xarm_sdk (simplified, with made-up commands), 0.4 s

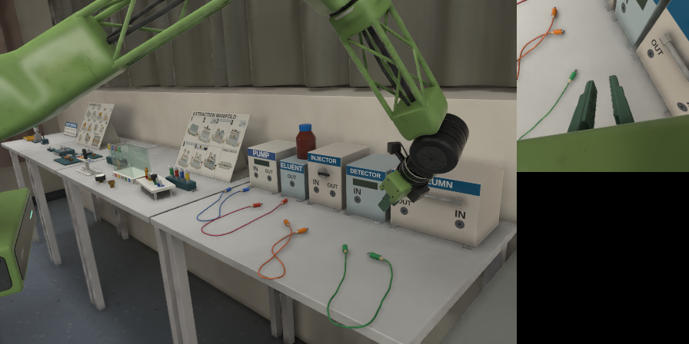R 939 -119 122, 9 65 -75, 98 5 17, 23. Base. Camera 306 -784 489, 40 87 -28, 90 -43 -8
arm.set_servo_cartesian([938.6, -118.7, 122.0, 167.6, -39.4, 101.1])
arm.set_gripper_position(186)
base.move(0.0, 0.0, 0.0)

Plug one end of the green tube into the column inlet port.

arm.set_servo_cartesian([904.1, -145.0, 56.8, 178.9, -41.9, 105.1])
base.move(0.0, -0.1, 0.0)
